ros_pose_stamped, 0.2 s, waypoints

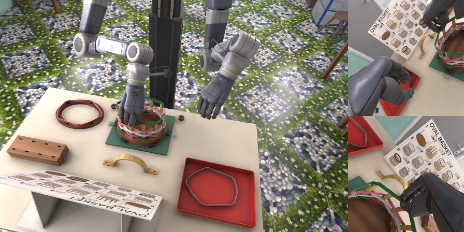R 485 -3 143, 12 -15 -98, 98 20 9, 0, tips 15 41 123, 21 52 125, 4 53 125, -12 47 122, -28 50 109. L 435 237 217, 0 0 -100, -86 51 0, 18, tips 15 -31 124, 21 -63 125, 4 -63 125, -13 -64 122, -28 -65 110. Base. Camera 977 170 813, -63 -5 -77, -16 98 7
right_pose: {position: {x: 0.4849, y: -0.0025, z: 0.1435}, orientation: {x: 0.634, y: 0.768, z: -0.020, w: 0.091}}
right_gripper: {position: 0.0000}
right_thumb: {thumb_x: 0.0149, thumb_y: 0.0405, thumb_z: 0.1235}
right_index: {index_x: 0.0208, index_y: 0.0521, index_z: 0.1255}
right_middle: {middle_x: 0.0042, middle_y: 0.0534, middle_z: 0.1250}
right_ring: {ring_x: -0.0121, ring_y: 0.0474, ring_z: 0.1216}
right_little: {little_x: -0.0279, little_y: 0.0499, little_z: 0.1095}
left_pose: {position: {x: 0.4351, y: 0.2371, z: 0.2175}, orientation: {x: 0.494, y: -0.870, z: 0.001, w: 0.001}}
left_gripper: {position: 0.0178}
left_thumb: {thumb_x: 0.0150, thumb_y: -0.0305, thumb_z: 0.1241}
left_index: {index_x: 0.0205, index_y: -0.0632, index_z: 0.1254}
left_middle: {middle_x: 0.0036, middle_y: -0.0634, middle_z: 0.1253}
left_ring: {ring_x: -0.0128, ring_y: -0.0638, ring_z: 0.1220}
left_little: {little_x: -0.0278, little_y: -0.0653, little_z: 0.1096}
base: {forward: 0.0000, left: 0.0000, turn_left: 0.000}

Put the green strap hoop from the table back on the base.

right_pose: {position: {x: 0.4840, y: -0.0023, z: 0.1389}, orientation: {x: 0.628, y: 0.773, z: -0.020, w: 0.091}}
right_thumb: {thumb_x: 0.0161, thumb_y: 0.0537, thumb_z: 0.1184}
right_index: {index_x: 0.0200, index_y: 0.0419, index_z: 0.1214}
right_middle: {middle_x: 0.0048, middle_y: 0.0491, middle_z: 0.1230}
right_ring: {ring_x: -0.0120, ring_y: 0.0479, ring_z: 0.1215}
right_little: {little_x: -0.0278, little_y: 0.0498, little_z: 0.1095}
left_pose: {position: {x: 0.4351, y: 0.2373, z: 0.2174}, orientation: {x: 0.493, y: -0.870, z: 0.001, w: 0.001}}
left_gripper: {position: 0.0174}
left_thumb: {thumb_x: 0.0149, thumb_y: -0.0304, thumb_z: 0.1241}
left_ring: {ring_x: -0.0128, ring_y: -0.0639, ring_z: 0.1211}
left_little: {little_x: -0.0278, little_y: -0.0653, little_z: 0.1095}
base: {forward: -0.0001, left: -0.0004, turn_left: 0.000}
